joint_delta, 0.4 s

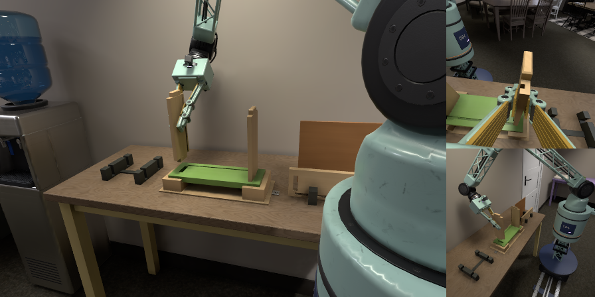R joints 53 53 88 27 81 -157, 565 -452 216, 1 74 -68, 100 -2 0, 12. Torso joints 156. Camera 168 299 431, 30 -89 -34, -95 -30 -5

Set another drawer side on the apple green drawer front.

R500515497499493491488
